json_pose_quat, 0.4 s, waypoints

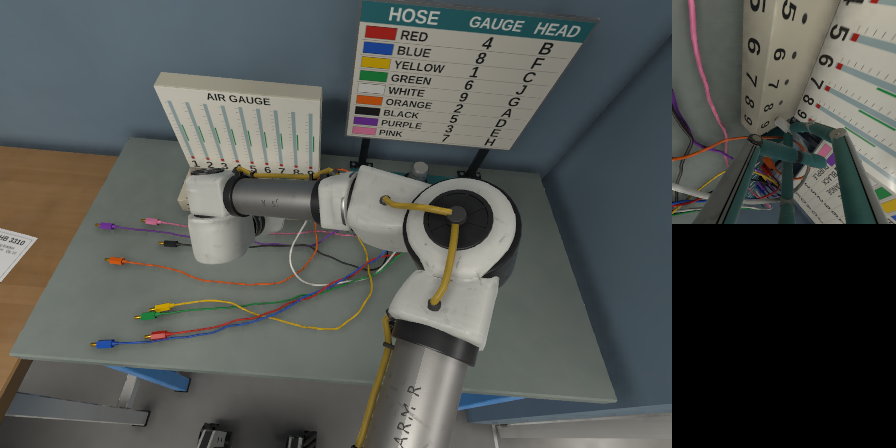R 706 -119 70, 75 -35 -56, 51 -23 83, 43, tips 0 53 154, 6 14 201, -9 13 201. Base. Camera 236 -191 692, 54 -1 -84, 7 -100 6
{"arm": {"position": [0.706, -0.119, 0.070], "rotation": [0.396, 0.743, 0.477, 0.254], "gripper": 0.043, "thumb": [0.000, 0.053, 0.154], "index": [0.006, 0.014, 0.201], "middle": [-0.009, 0.013, 0.201]}, "base": [0.000, 0.000, 0.000]}

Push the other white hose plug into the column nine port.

{"arm": {"position": [0.701, -0.117, 0.052], "rotation": [0.388, 0.746, 0.482, 0.248], "gripper": 0.032, "thumb": [0.000, 0.054, 0.154], "index": [-0.005, 0.003, 0.196], "middle": [0.003, 0.000, 0.196]}, "base": [0.000, 0.001, 0.000]}
